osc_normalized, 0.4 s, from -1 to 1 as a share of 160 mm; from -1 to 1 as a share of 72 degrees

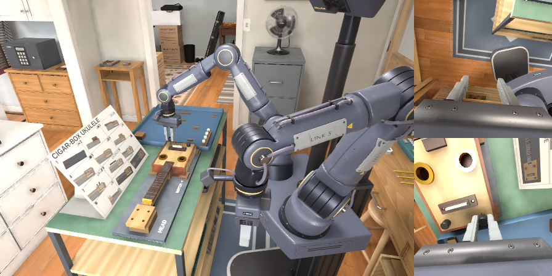R 469 -394 954, 0 0 -100, 87 -50 0, 18. L 300 320 1115, 1 -1 -100, -30 -96 1, 58. Base. Camera 436 727 1606, -11 -85 -51, -99 14 -2

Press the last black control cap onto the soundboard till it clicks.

[0.002, 0.001, -0.023, 0.000, 0.000, 0.000, 1.00, 0.000, 0.000, 0.000, 0.000, 0.000, 0.000, -0.06, 0.000, 0.000, 0.000]
